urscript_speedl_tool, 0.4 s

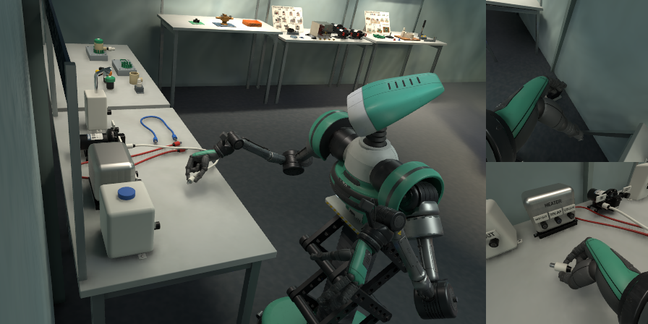R -82 850 1407, -23 73 -64, -94 0 33, 8, tips 16 30 124, 15 61 126, 7 45 62, -10 43 56, -22 42 51. L 273 691 757, -79 61 11, -7 -26 96, 96, tips 15 12 123, 21 -106 124, 4 -106 125, -13 -107 122, -28 -104 102. Base. Camera 918, 6 47 88, 99 -13 0

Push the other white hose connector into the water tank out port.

speedl(in_tool([0.118, -0.032, 0.001, -0.14, 0.14, 0.30]), a=5) # right
rq_move(255) # right
set_thumb([0.001, 0.014, -0.004]) # right
set_index([0.003, -0.012, -0.006]) # right
set_middle([0.000, 0.000, 0.000]) # right
set_ring([0.000, 0.000, 0.000]) # right
set_little([0.000, 0.000, 0.000]) # right
speedl(in_tool([0.000, 0.000, 0.000, 0.00, 0.00, 0.00]), a=5) # left
rq_move(0) # left
set_thumb([0.000, 0.000, 0.000]) # left
set_index([0.000, 0.000, 0.000]) # left
set_middle([0.000, 0.000, 0.000]) # left
set_ring([0.000, 0.000, 0.000]) # left
set_little([0.000, 0.000, 0.000]) # left
set_base([0.000, 0.000, 0.000])
